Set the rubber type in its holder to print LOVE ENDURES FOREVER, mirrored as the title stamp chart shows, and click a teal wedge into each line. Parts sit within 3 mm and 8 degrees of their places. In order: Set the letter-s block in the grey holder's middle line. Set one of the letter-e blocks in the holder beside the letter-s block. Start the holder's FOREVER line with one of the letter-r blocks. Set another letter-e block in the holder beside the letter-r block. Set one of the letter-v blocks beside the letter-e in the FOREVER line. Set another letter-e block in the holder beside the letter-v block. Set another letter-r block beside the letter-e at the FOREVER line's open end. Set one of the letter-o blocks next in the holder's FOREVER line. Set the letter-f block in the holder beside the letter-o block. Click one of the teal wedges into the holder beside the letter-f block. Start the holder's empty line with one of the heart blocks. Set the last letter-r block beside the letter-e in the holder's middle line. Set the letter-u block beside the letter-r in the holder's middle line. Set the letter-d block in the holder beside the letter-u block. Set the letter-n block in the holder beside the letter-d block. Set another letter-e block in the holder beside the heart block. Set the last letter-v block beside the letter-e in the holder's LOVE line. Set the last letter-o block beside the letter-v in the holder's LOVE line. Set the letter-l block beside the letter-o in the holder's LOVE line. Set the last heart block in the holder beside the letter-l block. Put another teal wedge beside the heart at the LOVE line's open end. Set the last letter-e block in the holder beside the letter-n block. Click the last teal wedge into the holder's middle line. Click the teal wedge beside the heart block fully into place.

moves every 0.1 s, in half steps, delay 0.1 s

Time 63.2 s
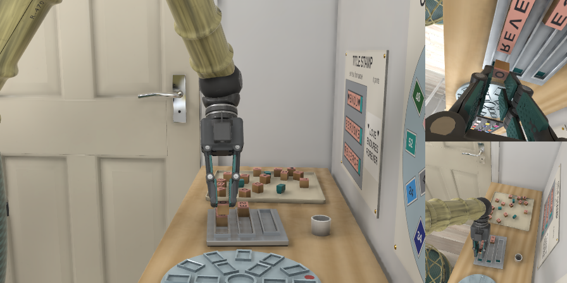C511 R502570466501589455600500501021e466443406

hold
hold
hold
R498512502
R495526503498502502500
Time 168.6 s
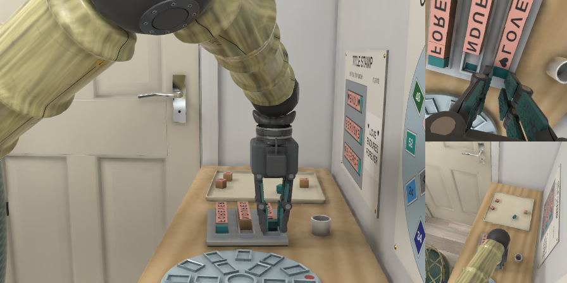C511 R525579460500600500600500500021e487486352

R500512502e506510501
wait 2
R500504502
R500500502
hold
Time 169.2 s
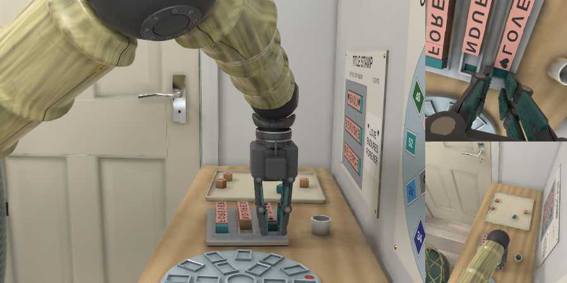C511 R525580460500600501600500500021e487487351

R500500502
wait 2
R500502502
R500502502500500500515
R500502502500500500509
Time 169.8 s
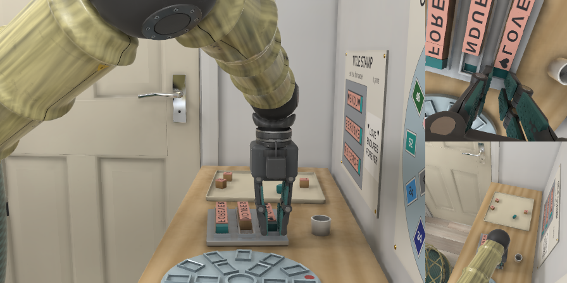C511 R525580460500600501600500500021e487487351

hold
hold
hold
R500488500
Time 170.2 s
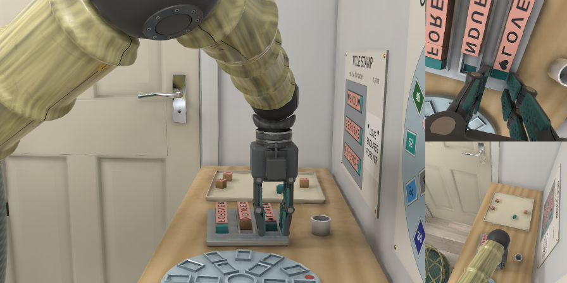C511 R525580460500600501600500500030e487487352

R500476502
R497464506500502500500
R495460515
R492462537498506500500e503474533
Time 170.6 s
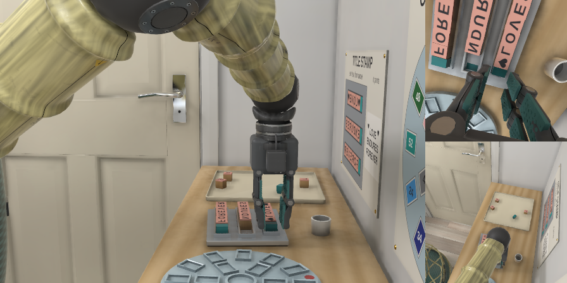C511 R525575461500600501600500500030e486484352

R487472563498512500500e511466557
R480486594500518500500e520458586
R475494613500522500500e522456609
R473500627500524500500e522456625
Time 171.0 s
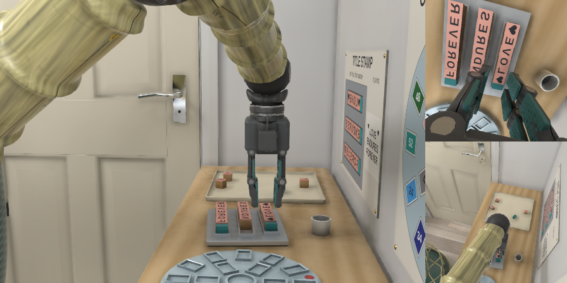C511 R521570477500600500599500490030e489475370

R472500633502526500500e516460633
R471500639502526500500e513464638
R469500639502526500500e507472637
R470500641502526498500e501480638
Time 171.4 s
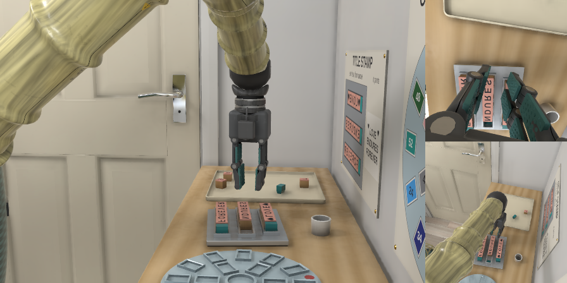C511 R515570505499600499596500471030e492467400

R471500639502526498500e498486635
R471506635502526500500e494494633
R472512629502524500500e491500628
R475520611502522498500e489508612
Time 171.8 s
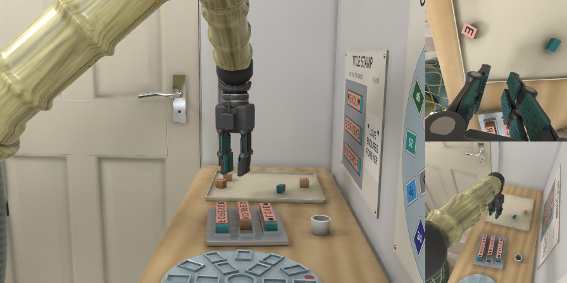C511 R509571534499600499588500453030e490465429

R479522590502518498500e491512590
R488520561502512500500
R494514537502508500500
R497508516
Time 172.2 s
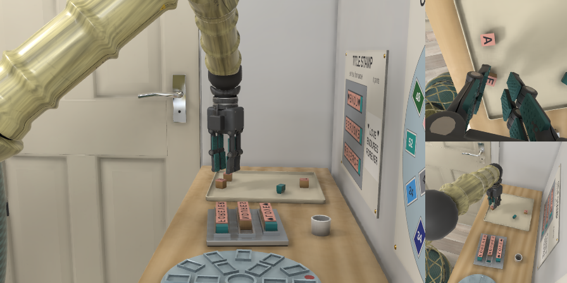C511 R505575551499600499582500443030e489468444

hold
R500500500
hold
R500500500
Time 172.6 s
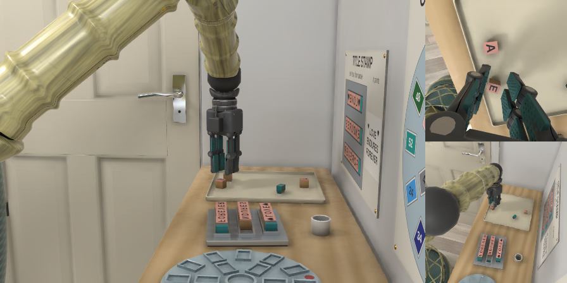C511 R504576553500600500582500442030e489468445

R500510500
R500520498
R502528498
R500526498
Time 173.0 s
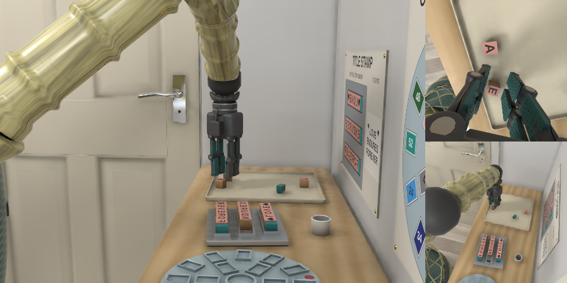C511 R505579552500600500582500443030e489469445

R498518502
R500510502500502500489
hold
hold
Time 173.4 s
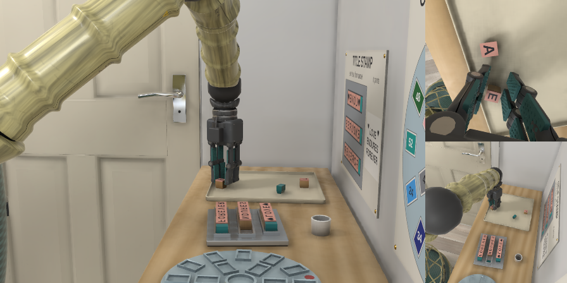C511 R505582553500600500581500442021e490470447

hold
R498496500
R498486500500500500497
R500472500e498494489
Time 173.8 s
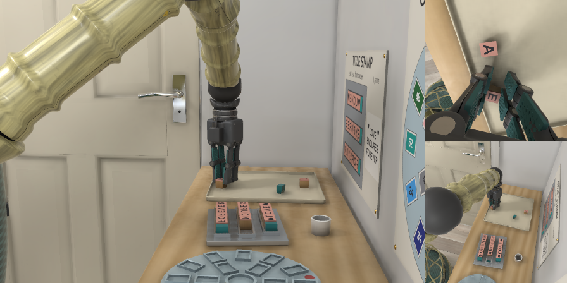C511 R505581552500600500581500442021e489469446

R500454498500502500497e495488483
R501446492500506500497e489478480
R502450478500518500497e482470473
R503462458500532500497e478464464
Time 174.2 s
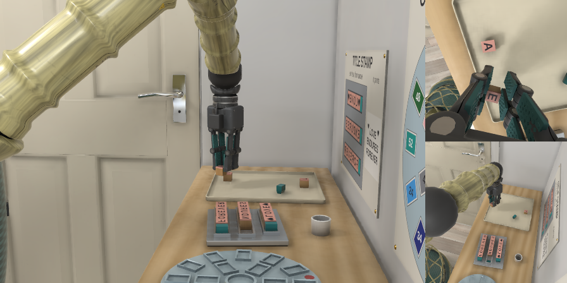C511 R505571550500600500578500437021e487465441

R505480434500552500497e474458451
R506492414500568500497e467452444
R507498396500582500500e456446438
R510498382498594500497e446442436
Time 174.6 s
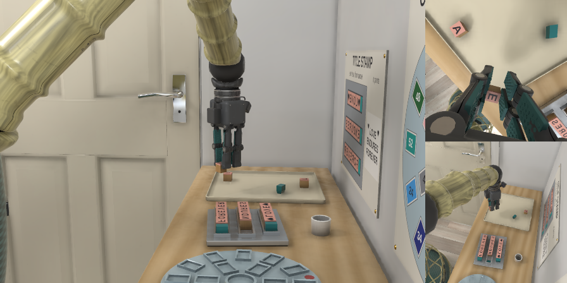C511 R507569533500600501539501408021e480455429

R511498376498598500497e439442439
R510498378500598500497e436444445
R510498378500598502500e433448452
R511498376498598502500e427450461
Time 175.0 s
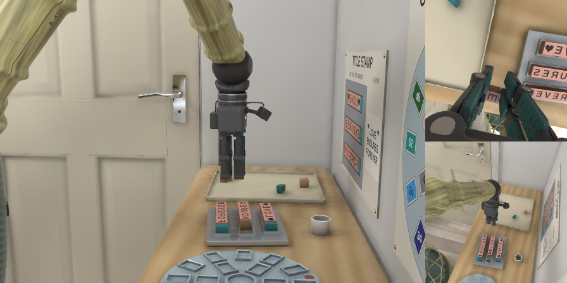C511 R509569506500600501467501406021e466443416

R510500378498596500497e428456472
R510500380498596500500e428458480
R510502382498594500500e433464489
R509504388498590500500e440470496
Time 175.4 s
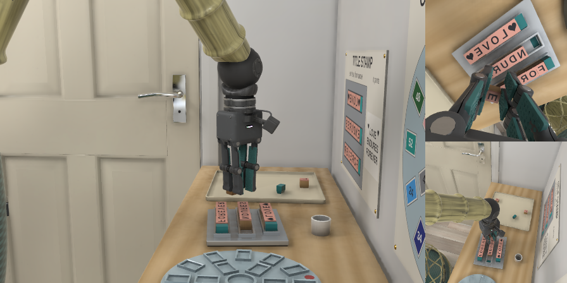C511 R512569480500600501413501451021e451434410

R508508406498576500500e454478507
R506510426496560499500e467484513
R506510450496540499500e481492515
R503508470498524500497e490496512
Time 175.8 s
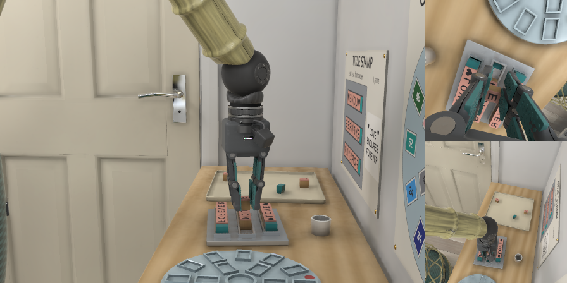C511 R513571464500600501400500495021e444430410

R500504486498512500497
hold
R500500502500500500497
hold
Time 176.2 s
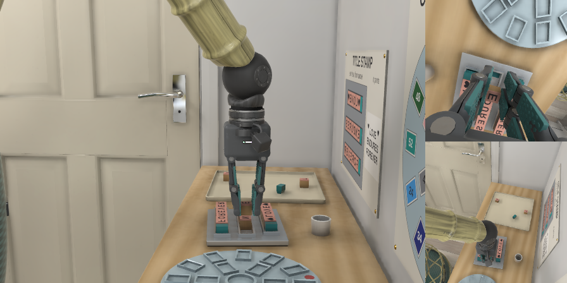C511 R513571462500600500400500500021e443430411

hold
hold
R500514498500498500500
R501528494502498500500
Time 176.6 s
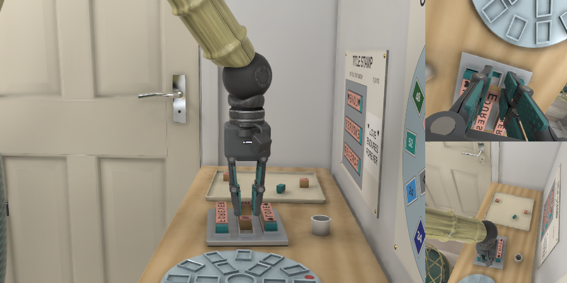C511 R513572462500600500400500499021e444430412

R503532496
R502524502
R499520506
R499518508
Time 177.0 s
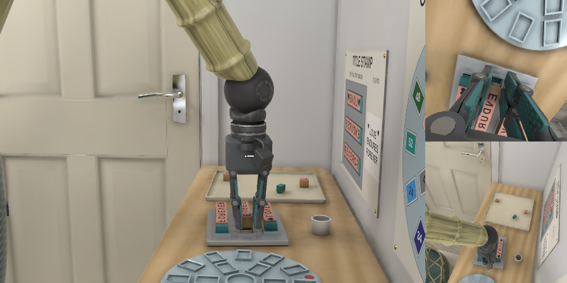C511 R514578462500600501400500499021e448432413

R499514506
R499508504
R498504502
R500502502502500500497
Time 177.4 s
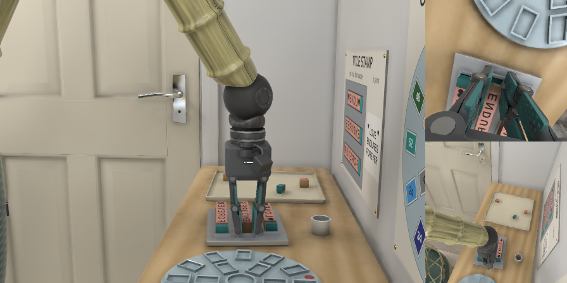C511 R514580462500600501400500499021e449433415

hold
R500502502500500500500
hold
hold
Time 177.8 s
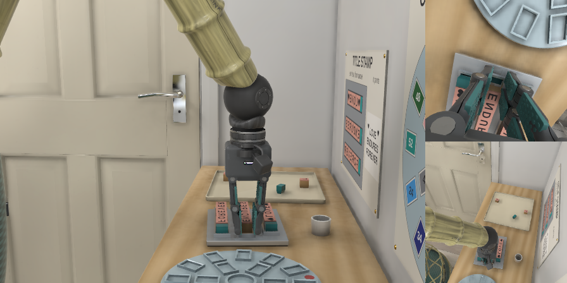C511 R514580462500600501400500499021e449433415

R500502500500500500509
hold
hold
hold
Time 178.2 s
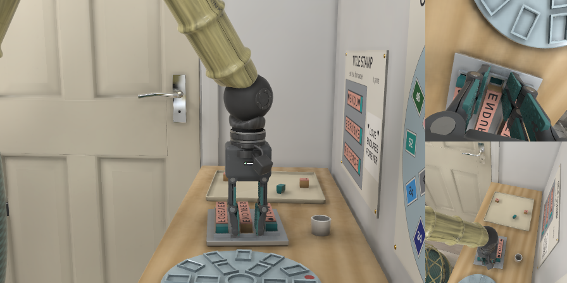C511 R514581462500600501400500499030e450433415

R498492500
R498484500e492496485
R501472504
R505462509500498500500
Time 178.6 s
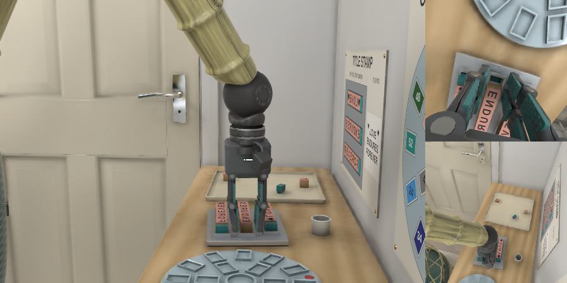C511 R514578462500600501400500499030e448432413

R510458524500490500500
R517466545500482500500
R529480570500472500500
R541492594500462500500e552528531
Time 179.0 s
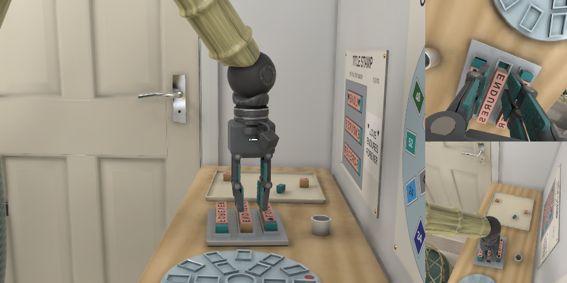C511 R517570472500600501401500486030e449432414

R548498612500456500500e568538540
R553502620500452500500e573544549
R554502627500450500500e574548555
R553502633500448498500e573554561
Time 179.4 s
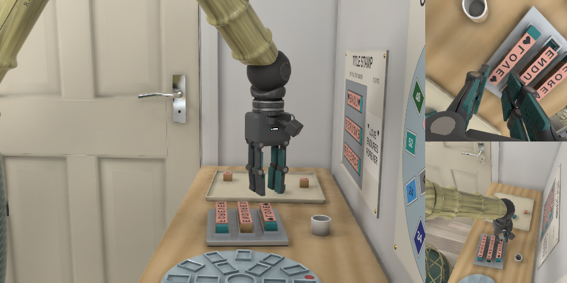C511 R528570497499600500412499453030e464442425

R551504630500448498500e566558564
R552508626500450498500e566564568
R548516613500454500500
R539522594502462500500
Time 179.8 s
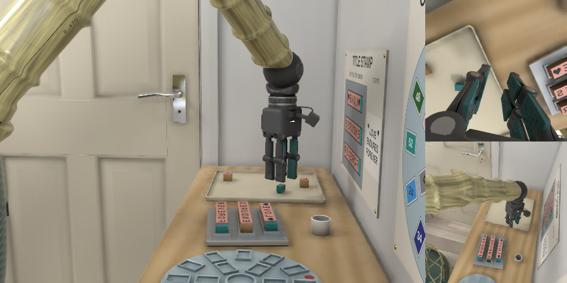C511 R539572524499600499435499424030e478455440

R529522570502472498500
R519516546502482498500
R508510524502490498500
R503506509
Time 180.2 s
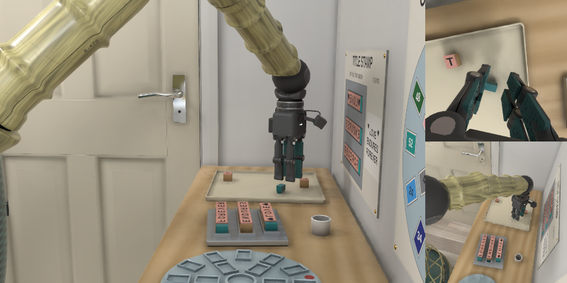C511 R543576535499600500447499415030e483462447

hold
hold
R500508498500504500500
R501518496500506500500
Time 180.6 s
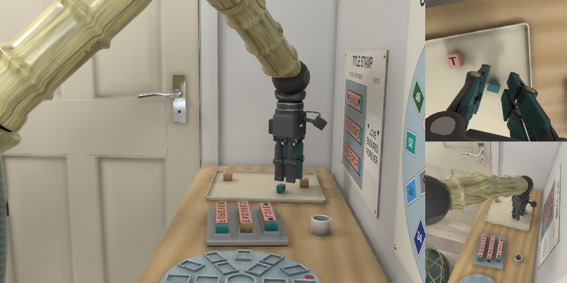C511 R543577535500600500446500416030e483462447

R500526498
R500526500e508512503
R500518500e508510501
R500510500500500500489e504504501
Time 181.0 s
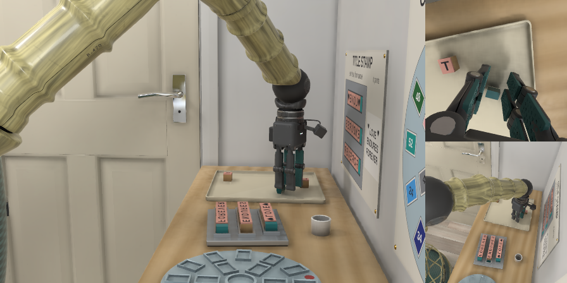C511 R543582534499600500445500417030e484465448

Re502500500
R498502500
R500500500500500500496
hold
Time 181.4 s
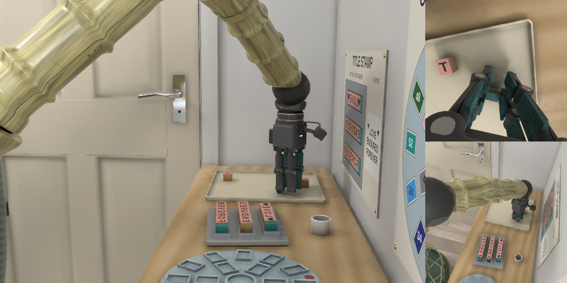C511 R543582534499600500445500417021e485465448

hold
R498498500
R498488500
R500472500
R500454498
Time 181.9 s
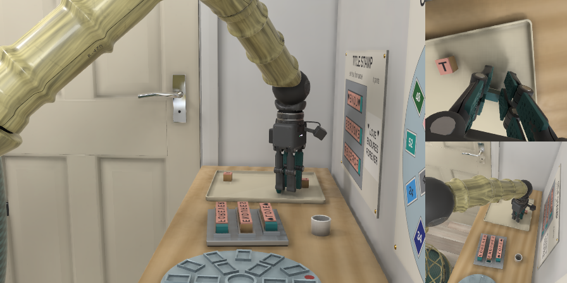C511 R543580534500600500445500417021e484463448

R497446493500502500500
R488452474500510500500e478470472
R478464450498520500500e473462457
R468480415500530500500
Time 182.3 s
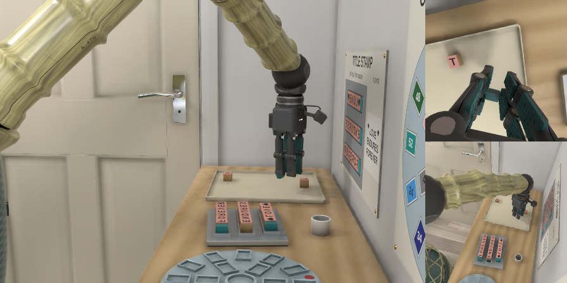C511 R542571530500600500441500419021e479457442

R457492391500538500500
R450498374500546500500
R447498367500548502500e437442429
R446498365498548502500e437448429
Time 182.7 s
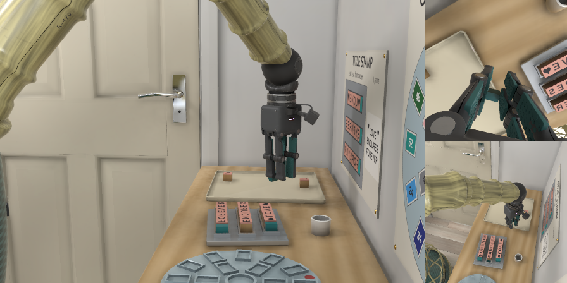C511 R533569507501600501420501440021e467444427

R446498363498550502500
R446500365498550502500
R447504367498548502500e430460446
R453510379498544502500e441470452
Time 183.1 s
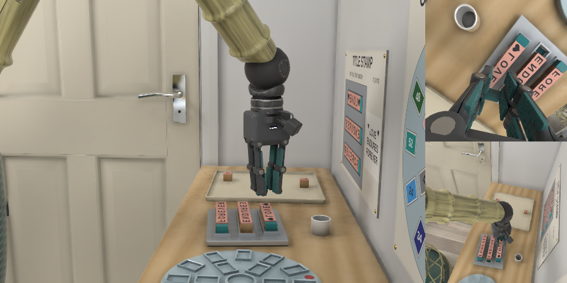C511 R522569478500600501404501473021e452434413

R460512398498538502500e451478465
R471510428498526502500
R481506456498516500500
R493504481
